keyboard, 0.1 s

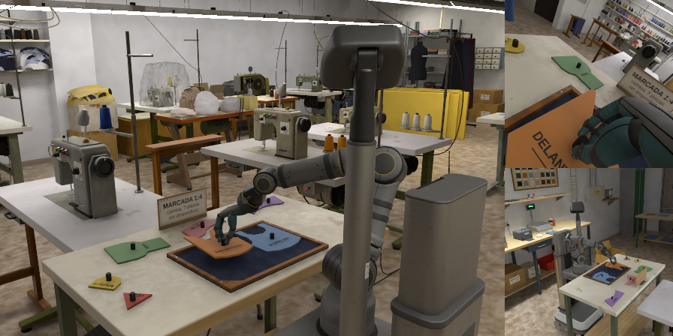R -84 522 1220, -16 97 -20, -77 0 64, 6, tips 13 30 105, 19 51 104, 3 47 101. Base. Camera 1428, 0 25 97, 100 1 0

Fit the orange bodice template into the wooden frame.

> a3 f7 s4 q1 x6
